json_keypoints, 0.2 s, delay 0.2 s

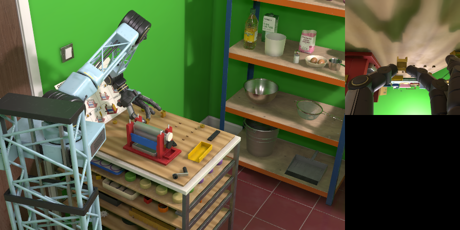R 670 -117 73, -17 -66 -73, 96 -29 4, 17, tips 0 -23 175, 30 99 175, 0 18 178, -30 94 177. Base. Camera -1330 -820 1347, 83 23 -51, 27 -96 0
{"arm": {"points": [690.7, -37.4, 160.9, 652.1, -111.4, 72.7, 687.9, -122.3, 74.1], "thumb": [0.0, -22.7, 175.2], "index": [30.3, 98.5, 175.3], "middle": [0.0, 18.1, 177.7], "ring": [-30.3, 94.3, 176.5]}, "base": [0.0, 0.0, 0.000]}

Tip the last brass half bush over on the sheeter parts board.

{"arm": {"points": [690.7, -28.5, 149.7, 657.7, -112.2, 69.4, 679.7, -119.0, 70.7], "thumb": [0.0, -11.9, 171.3], "index": [30.3, 98.5, 175.4], "middle": [0.0, 1.4, 170.9], "ring": [-30.3, 93.9, 176.4]}}
